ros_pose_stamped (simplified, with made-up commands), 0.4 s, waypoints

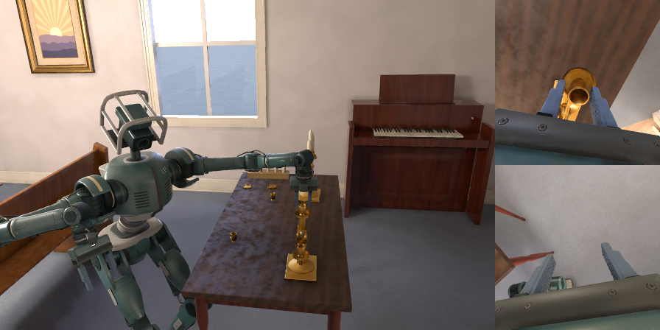R 376 -388 229, 41 -1 -91, 1 -100 1, 73. L 549 437 204, 0 0 -100, 83 56 0, 39. Base. Camera 1350 -834 930, -62 71 -34, 76 65 -3
right_pose: {position: {x: 0.3756, y: -0.3880, z: 0.2295}, orientation: {x: 0.977, y: 0.007, z: 0.211, w: 0.005}}
right_gripper: {position: 0.0730}
left_pose: {position: {x: 0.5486, y: 0.4366, z: 0.2038}, orientation: {x: -0.471, y: -0.882, z: 0.000, w: 0.001}}
left_gripper: {position: 0.0389}
base: {forward: 0.0000, left: 0.0000, turn_left: 0.000}

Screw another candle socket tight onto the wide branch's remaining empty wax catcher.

left_gripper: {position: 0.0000}
base: {forward: 0.0001, left: 0.0001, turn_left: 0.000}
